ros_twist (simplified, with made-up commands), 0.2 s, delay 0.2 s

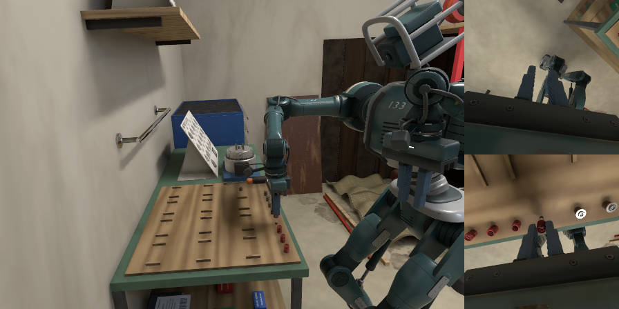R 449 -21 61, -1 1 -100, -10 -99 0, 15. L 298 361 266, -1 0 -100, 30 -95 -1, 21. Base. Camera 703 823 536, -13 -94 -30, -99 16 -5

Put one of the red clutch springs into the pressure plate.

right_twist: {linear: {x: 0.017, y: -0.216, z: 0.124}, angular: {x: -0.03, y: 0.01, z: -0.17}}
right_gripper: {position: 0.009}
left_twist: {linear: {x: 0.000, y: 0.000, z: 0.000}, angular: {x: 0.00, y: 0.00, z: 0.00}}
left_gripper: {position: 0.021}
cmd_vel: {linear: {x: 0.000, y: 0.000}, angular: {z: 0.00}}
